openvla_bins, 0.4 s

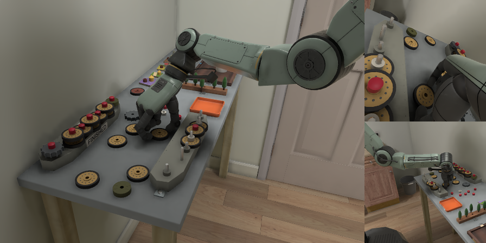R -65 38 832, -3 86 51, -78 29 -55, 28, tips 22 23 130, 22 89 131, 8 52 82, -14 48 72. Base. Camera 1198, 3 -86 -51

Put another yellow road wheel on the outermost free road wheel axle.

137 113 98 127 142 136 30 128 128 128 128 128 128 128 129 125 128 129 125 128 128 128
